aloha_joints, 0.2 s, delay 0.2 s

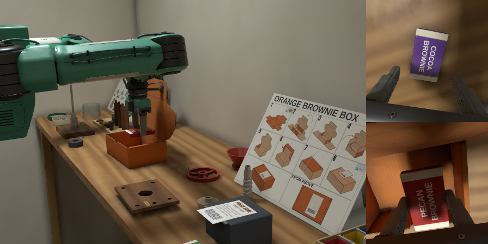R joints 93 9 -104 94 -87 75 -97, 525 69 113, -1 2 -100, 3 -100 -2, 54. L joints 90 36 -112 52 -77 73 -18, 758 410 68, 0 0 -100, 52 85 0, 80. Torso joints 714. Base. Camera -32 -1345 521, 45 86 -24, 88 -47 -3
[1.566, 0.634, -1.948, 0.908, -1.339, 1.270, -0.312, 0.73, 1.628, 0.151, -1.820, 1.642, -1.526, 1.311, -1.694, 0.49, 0.714, 0.000, 0.000, 0.000]

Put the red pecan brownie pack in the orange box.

[1.522, 0.660, -1.948, 0.935, -1.350, 1.217, -0.309, 0.69, 1.571, 0.134, -1.863, 1.614, -1.583, 1.271, -1.698, 0.48, 0.714, 0.000, 0.000, 0.000]
